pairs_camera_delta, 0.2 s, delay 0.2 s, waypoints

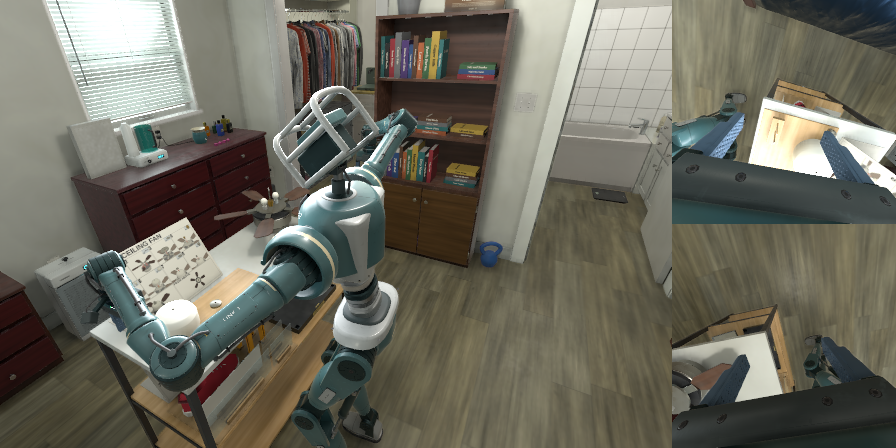R 153 -229 1656, 1 88 48, 89 21 -41, 95. L -512 277 895, 3 87 50, -90 -19 39, 101. Base. Camera 906, -4 -87 -49

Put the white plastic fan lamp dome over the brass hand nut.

R: position x=-69 y=+49 z=-41 rotation rx=-2.5 ry=-16.6 rz=-4.9 grip=+5 | L: position x=-5 y=-9 z=+6 rotation rx=+2.7 ry=-0.1 rz=-1.1 | base forward=+0 left=+0 turn_left=-0.1
